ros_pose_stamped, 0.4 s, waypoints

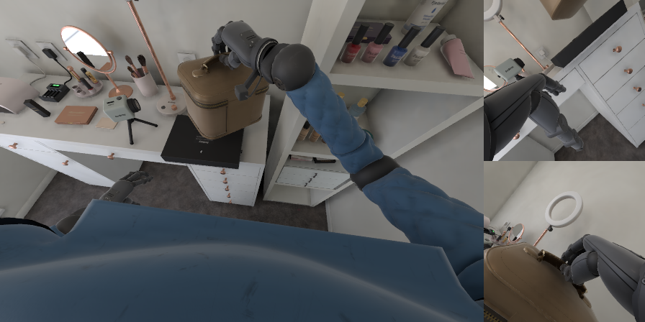R 543 113 1100, 48 46 -75, 55 51 67, 0, tips 18 51 118, 25 67 125, 6 66 124, -14 63 121. L 273 425 723, 37 -8 -92, -90 19 -38, 96, tips 17 13 122, 29 -102 125, 6 -107 125, -18 -107 121. Camera 120 10 1348, 47 6 -88, 13 -99 0
right_pose: {position: {x: 0.5426, y: 0.1133, z: 1.0998}, orientation: {x: 0.371, y: 0.858, z: 0.328, w: 0.139}}
right_gripper: {position: 0.0000}
right_thumb: {thumb_x: 0.0181, thumb_y: 0.0515, thumb_z: 0.1182}
right_index: {index_x: 0.0253, index_y: 0.0665, index_z: 0.1248}
right_middle: {middle_x: 0.0056, middle_y: 0.0663, middle_z: 0.1242}
right_ring: {ring_x: -0.0140, ring_y: 0.0631, ring_z: 0.1208}
left_pose: {position: {x: 0.2726, y: 0.4253, z: 0.7233}, orientation: {x: -0.617, y: 0.763, z: -0.151, w: 0.122}}
left_gripper: {position: 0.0960}
left_thumb: {thumb_x: 0.0167, thumb_y: 0.0132, thumb_z: 0.1217}
left_index: {index_x: 0.0286, index_y: -0.1018, index_z: 0.1248}
left_middle: {middle_x: 0.0056, middle_y: -0.1069, middle_z: 0.1246}
left_ring: {ring_x: -0.0180, ring_y: -0.1070, ring_z: 0.1210}

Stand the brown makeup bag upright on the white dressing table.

right_pose: {position: {x: 0.6819, y: 0.1531, z: 1.0498}, orientation: {x: 0.556, y: 0.751, z: 0.287, w: 0.213}}
right_thumb: {thumb_x: 0.0234, thumb_y: 0.0777, thumb_z: 0.1002}
right_index: {index_x: 0.0233, index_y: 0.0442, index_z: 0.1165}
right_middle: {middle_x: 0.0056, middle_y: 0.0577, middle_z: 0.1204}
right_ring: {ring_x: -0.0140, ring_y: 0.0612, ring_z: 0.1197}
left_pose: {position: {x: 0.2725, y: 0.4254, z: 0.7232}, orientation: {x: -0.617, y: 0.763, z: -0.152, w: 0.122}}
left_thumb: {thumb_x: 0.0170, thumb_y: 0.0130, thumb_z: 0.1222}
left_index: {index_x: 0.0288, index_y: -0.1051, index_z: 0.1237}
